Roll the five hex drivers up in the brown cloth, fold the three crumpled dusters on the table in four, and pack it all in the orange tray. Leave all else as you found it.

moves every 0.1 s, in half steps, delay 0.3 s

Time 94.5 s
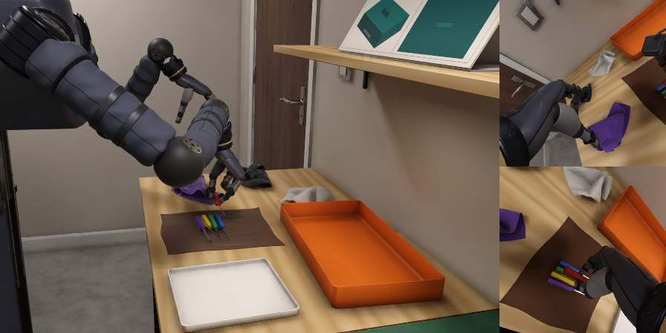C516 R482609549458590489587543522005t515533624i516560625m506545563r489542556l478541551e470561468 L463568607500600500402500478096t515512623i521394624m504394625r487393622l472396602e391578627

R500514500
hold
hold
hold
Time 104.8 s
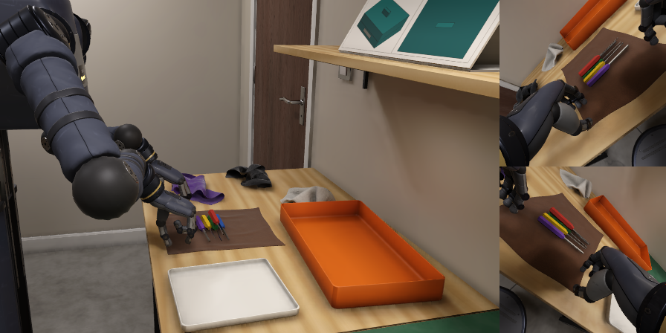C516 R462621511502600500593498538017t515524624i515569626m506544574r490540566l479539560e450559422 L450621561502600500401502489030t515476624i521431625m504430625r488430622l473428609e359586605

R500512500e504500502 L500512500
R500510500 L500510500
hold
L500502500
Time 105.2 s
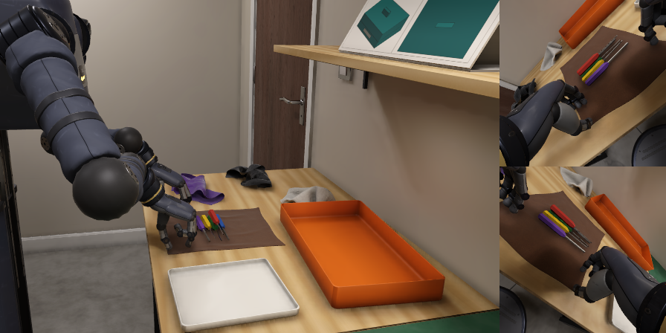C516 R462624511502600500593498538017t515524624i515569626m506544574r490540566l479539560e450559423 L450624561502600500401502489030t515476624i521431625m504430625r488430622l473428609e358586605

hold
hold
Rt500504501i500494500 Lt500495500i500504500m500504500r500505500l500505500
Rt500504500
R502500500t500505500i500494500 L502502500t500495500i500504500m500504500r500505500l500505500
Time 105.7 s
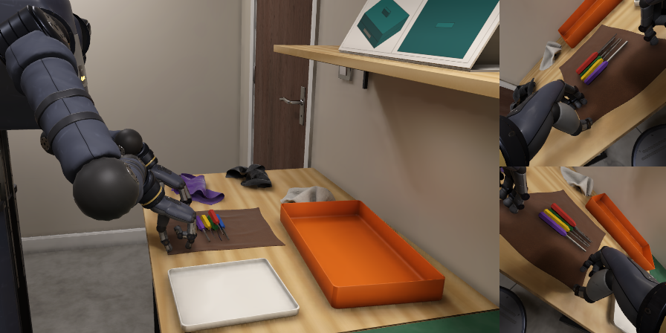C516 R462624511502600500593498538017t515524624i515569626m506544574r490540566l479539560e450559423 L450624561502600500401502489030t515476624i521431625m504430625r488430622l473428609e358586605

Rt500506500i500493500 Lt500495500i500504500m500504500r500505500l500505500
Ri500493500 Lt500495500i500504500m500504500r500505500l500505500
Rt500504500i501493500 Lt500495500i500504500m500504500r500505500l500505500
Rt500505500i501493500 Lt500495500i500505500m500504500r500505500l500505500
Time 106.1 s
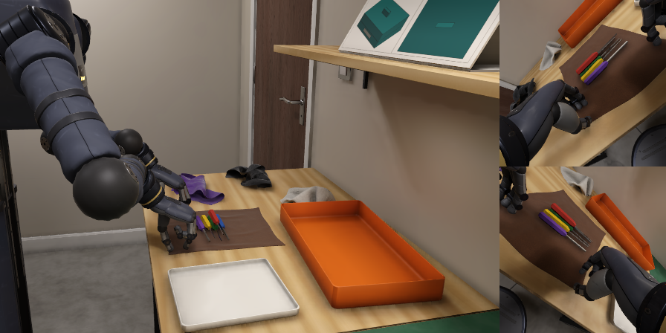C516 R462624511501600500593499538009t515529624i516562626m506543574r490540566l479539560e450559423 L450624561502600500401502489021t515471625i521435625m504435625r488436622l472434609e358586605

Rt500506499i501493499 Lt500495500i500505500m500504500r500505500l500505500
Rt500505500i501493499 Lt500494500i500505500m500504500r500505500l500505500
Rt500505500i501493498 Lt500494500i500505500m500504500r500505500l500505500
Rt500504500 Lt500494500i500505500m500504500r500505500l500505500
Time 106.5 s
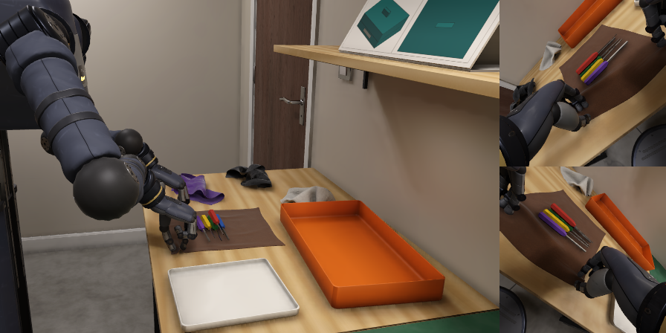C516 R463624511502600500593498538000t515535625i516554626m506543574r490540566l479539560e450559423 L450624561502600500401502489010t515466625i521441625m504440625r488442622l472441609e358586605

R500502500t500506500 Lt500494500i500505500m500505500r500506500l500506500
Rt500508500i500499500 Lt501493499i500505499m500505500r500506500l500506500
Rt500506499i500498499 Li500506499m500505500
Rt501509497i501493498m500500499r500500499l500500499 Lt501495499m500505500
